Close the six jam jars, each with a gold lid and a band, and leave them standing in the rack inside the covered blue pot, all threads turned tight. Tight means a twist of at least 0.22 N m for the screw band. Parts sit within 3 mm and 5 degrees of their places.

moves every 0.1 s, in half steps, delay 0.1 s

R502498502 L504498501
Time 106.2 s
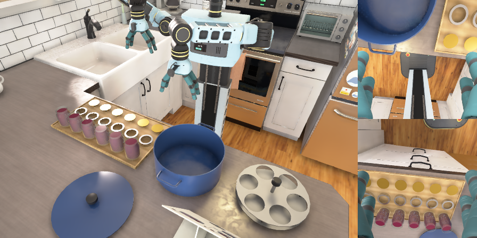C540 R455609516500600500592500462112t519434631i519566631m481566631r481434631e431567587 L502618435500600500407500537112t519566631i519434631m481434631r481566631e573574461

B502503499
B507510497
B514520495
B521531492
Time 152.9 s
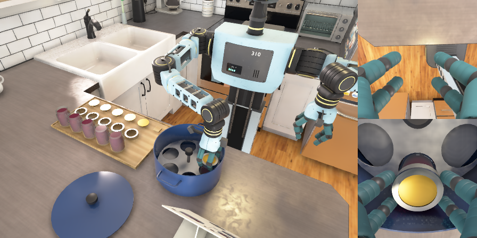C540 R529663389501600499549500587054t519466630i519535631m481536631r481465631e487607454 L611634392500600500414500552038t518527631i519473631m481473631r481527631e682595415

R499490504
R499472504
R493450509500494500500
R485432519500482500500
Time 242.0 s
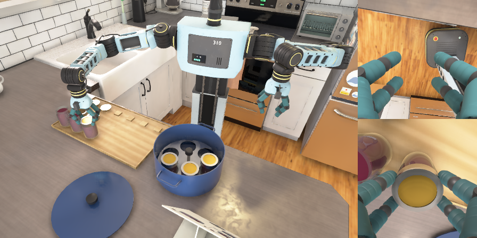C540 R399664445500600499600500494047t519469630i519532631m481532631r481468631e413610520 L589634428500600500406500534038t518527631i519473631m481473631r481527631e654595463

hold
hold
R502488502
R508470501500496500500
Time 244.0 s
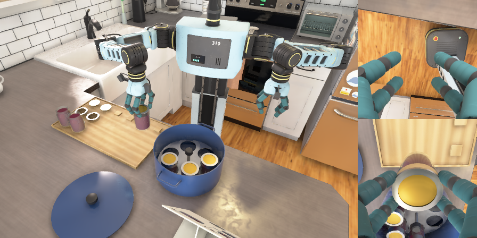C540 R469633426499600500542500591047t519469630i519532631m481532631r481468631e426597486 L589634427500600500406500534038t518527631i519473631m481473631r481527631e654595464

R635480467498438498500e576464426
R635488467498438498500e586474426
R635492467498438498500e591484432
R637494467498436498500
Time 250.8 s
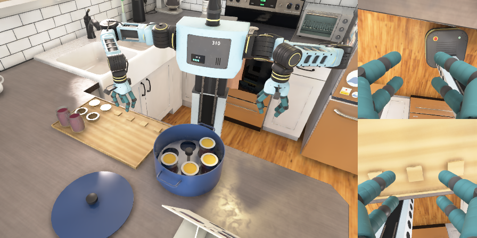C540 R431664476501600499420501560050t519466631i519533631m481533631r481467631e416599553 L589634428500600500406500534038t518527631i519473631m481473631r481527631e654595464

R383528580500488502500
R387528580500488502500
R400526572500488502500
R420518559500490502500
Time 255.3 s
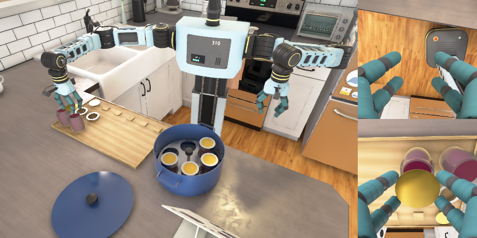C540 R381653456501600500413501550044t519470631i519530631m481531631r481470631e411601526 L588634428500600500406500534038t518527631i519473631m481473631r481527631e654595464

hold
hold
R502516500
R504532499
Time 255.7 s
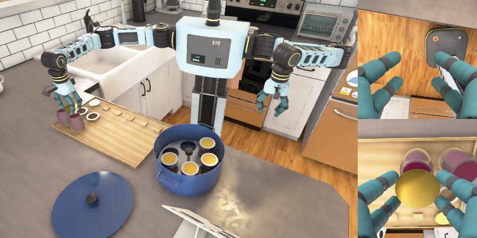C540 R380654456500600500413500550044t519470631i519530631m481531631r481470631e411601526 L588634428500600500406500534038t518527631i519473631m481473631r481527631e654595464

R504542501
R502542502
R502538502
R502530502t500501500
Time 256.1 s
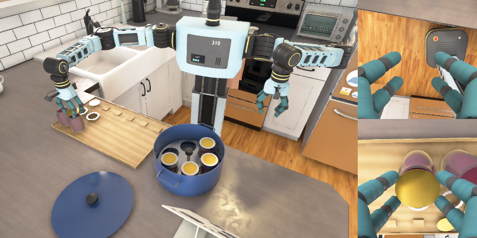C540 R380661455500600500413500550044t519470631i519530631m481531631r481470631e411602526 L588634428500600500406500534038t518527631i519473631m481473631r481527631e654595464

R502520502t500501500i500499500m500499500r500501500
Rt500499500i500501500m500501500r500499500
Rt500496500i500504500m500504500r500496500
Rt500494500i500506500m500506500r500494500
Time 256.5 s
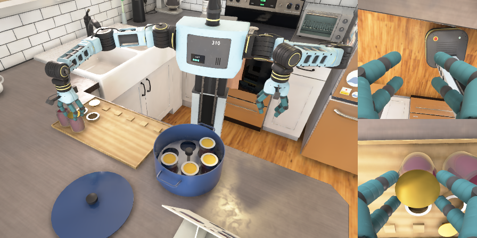C540 R381663455500600500413500550046t519469631i519531631m481531631r481469631e411603525 L588634428500600500406500534038t518527631i519473631m481473631r481527631e654595464

Rt500493500i500506500m500506500r500494500
Rt500496500m500504500
hold
hold
hold
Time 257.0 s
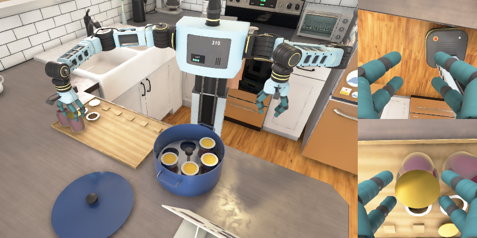C540 R381664455500600500413500550057t519463631i519537631m481537631r481463631e411603525 L588634428500600500406500534038t518527631i519473631m481473631r481527631e654595464

R500484502
R503472506
R514464524
R527468546
R542480575
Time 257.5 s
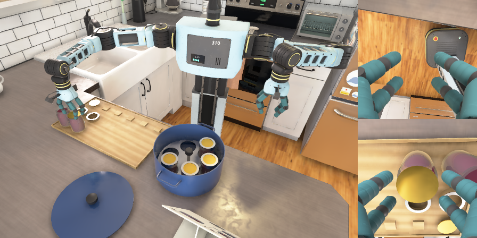C540 R381660456500600500413500550057t519463631i519537631m481537631r481463631e411602527 L588634427500600500406500534038t518527631i519473631m481473631r481527631e654595464

R550498590
R548524588
R542546575
R530554552
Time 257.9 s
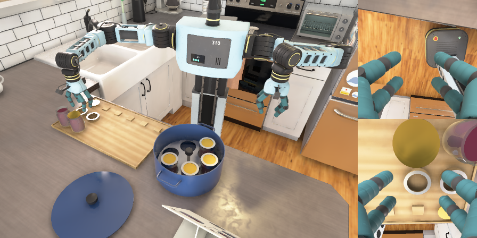C540 R389660470499600499413499550057t519463631i519537631m481537631r481463631e413600544 L589634428500600500406500534038t518527631i519473631m481473631r481527631e654595464

R519548533
R511530519
hold
hold
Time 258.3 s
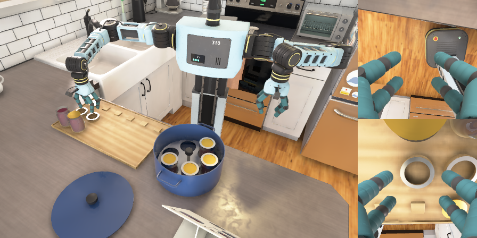C540 R392667475500600500413500550057t519463631i519537631m481537631r481463631e414599548 L588634427500600500406500534038t518527631i519473631m481473631r481527631e654595464

hold
R502500502
hold
R502508500
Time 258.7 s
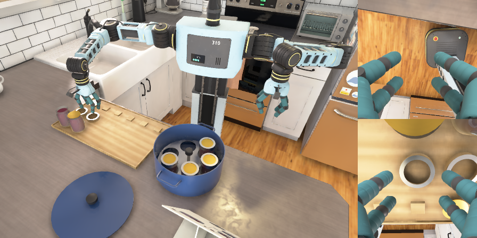C540 R392668476500600500413500550057t519463631i519537631m481537631r481463631e414599548 L588634428500600500406500534038t518527631i519473631m481473631r481527631e654595464

R500524502
R500546502500502500500
R500564502
R502570502
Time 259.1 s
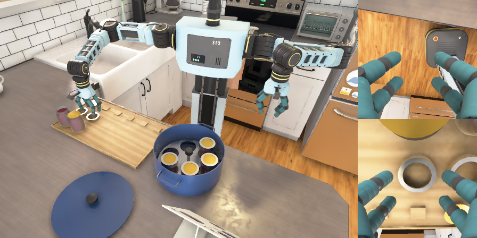C540 R392674476500600500414500551057t519463631i519537631m481537631r481463631e413600546 L588634428500600500406500534038t518527631i519473631m481473631r481527631e654595464

R502560502
R502542502
R502522502
hold
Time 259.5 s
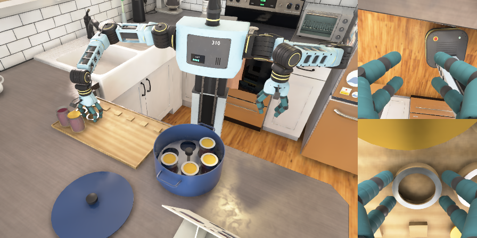C540 R392682476500600500414500551057t519463631i519537631m481537631r481463631e413601544 L588634428500600500406500534038t518527631i519473631m481473631r481527631e654595464

hold
Rt500505500i500495500m500495500r500505500
hold
Rt500505500i500495500m500495500r500505500
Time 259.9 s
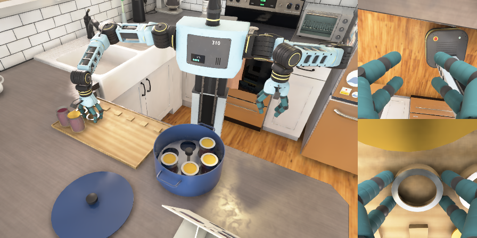C540 R392683475500600500414500551053t519466631i519535631m481535631r481465631e413601544 L588634428500600500406500534038t518527631i519473631m481473631r481527631e654595464

Rt500501500i500499500m500498500r500501500
Rt500506499i500490499m500490499r500510499
Rt500512497i500480496m500480496r500519496
Rt500516496i500475494m500475494r500525494
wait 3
R502480502
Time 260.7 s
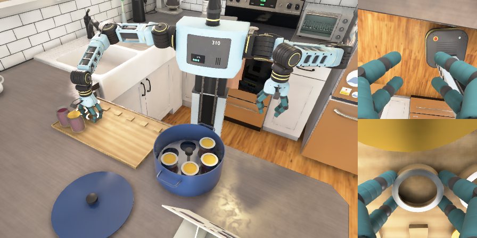C540 R392683475500600500414500551047t519469630i519532631m481533631r481468631e413601544 L588634428500600500406500534038t518527631i519473631m481473631r481527631e654595464

R502460502500498500500
R500428500500488500500
R500406498500470500500
R495392493500438500500
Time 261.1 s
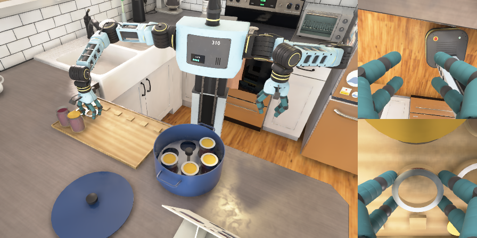C540 R392673475500600500411500545047t519469630i519532631m481533631r481468631e413600547 L588634428500600500406500534038t518527631i519473631m481473631r481527631e654595464

R492392485500406500500
R480414465500384500500
R469440442500374500500
R458468421502372500500
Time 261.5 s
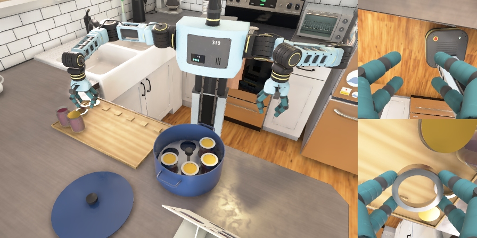C540 R389659470500600500401500489047t519469630i519532631m481533631r481468631e413600543 L589634428500600500406500534038t518527631i519473631m481473631r481527631e654595464

R452484412500380500500e488508397 Le500502500
R458496423500400502500
R469500444498424502500
R483500468499454504500
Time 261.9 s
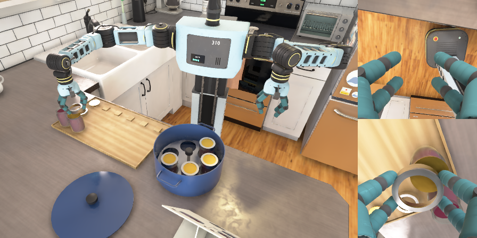C540 R382657458501600500421501438047t519469630i519532631m481533631r481468631e411601531 L588634427500600500406500534038t518527631i519473631m481473631r481527631e654595464

hold
hold
hold
hold
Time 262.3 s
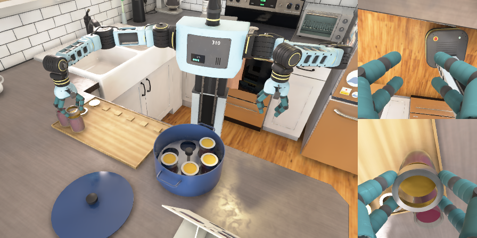C540 R380657456500600500431500428047t519469630i519532631m481533631r481468631e411601526 L588634428500600500406500534038t518527631i519473631m481473631r481527631e654595464

hold
hold
R503504504500496500500
R503510504500486500500
R503518504500478500500
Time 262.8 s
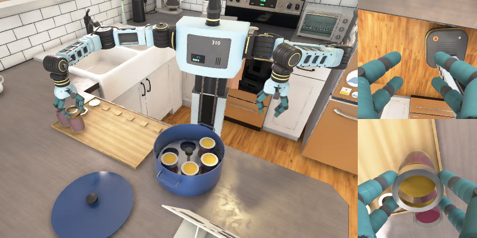C540 R381658456500600500432500427047t519469630i519532631m481533631r481468631e411601526 L588634428500600500406500534038t518527631i519473631m481473631r481527631e654595464

R502522502500474500500
R502524502500476500500
R502522502
R502518502500516500500
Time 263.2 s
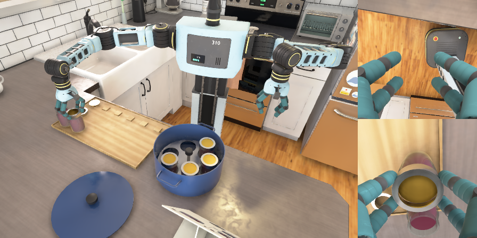C540 R381662456500600500443500418047t519469630i519532631m481533631r481468631e411602526 L588634428500600500406500534038t518527631i519473631m481473631r481527631e654595464

R502514502500566500500
R503512504500608500500
R500510502500632500500
R500508502500642498500
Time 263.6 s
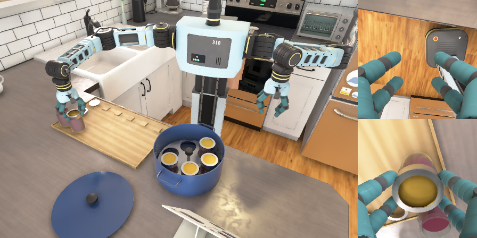C540 R381663456499600500412499453047t519469630i519533631m481533631r481468631e411602526 L589634428500600500406500534038t518527631i519473631m481473631r481527631e654595464

R500508502500644498500
R501506504500646498500
R501506504500646500500
R501506504500646500500
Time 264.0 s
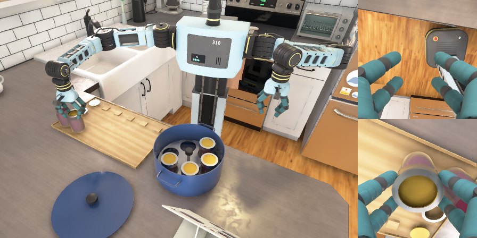C540 R381663455500600500405500532047t519469630i519532631m481533631r481468631e411603526 L589634428500600500406500534038t518527631i519473631m481473631r481527631e654595464

R501506504500646500500
R501506504500646498500
R501506504500646498500
R502506502500644500500
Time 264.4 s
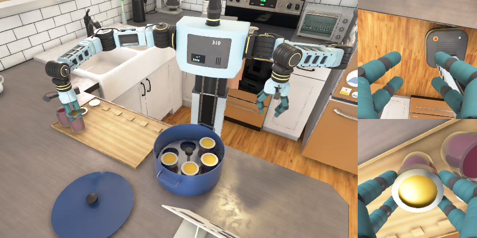C540 R381663455500600500449500586047t519469630i519532631m481533631r481468631e411603526 L589634428500600500406500534038t518527631i519473631m481473631r481527631e654595464

R502506502500644500500
R502506502500646500500
R502506502500646500500t499513498i501477494m501476494r501522494
R502506502500646500500
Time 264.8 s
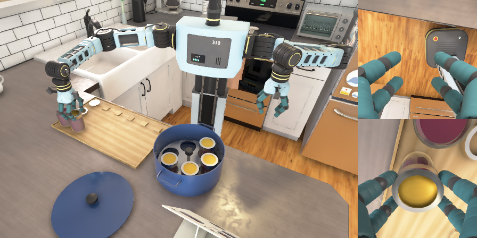C540 R381663456500600500538500593047t519469630i519532631m481533631r481468631e411604526 L589634428500600500406500534038t518527631i519473631m481473631r481527631e654595464

R502504502500646500500
R502506502500646500500
R500506502500646500500
R500506500500644500500i501477494m501477494r501523494
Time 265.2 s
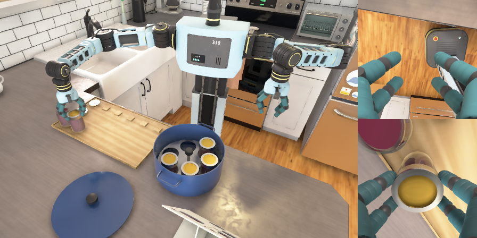C540 R381663456500600500589500545047t519469631i519532631m481532631r481468631e411604526 L589634428500600500406500534038t518527631i519473631m481473631r481527631e654595464

R500506500500644500500
R500506500500646500500
R500506500500646500500
R500506500500646500500i501477494m501477494r501523494
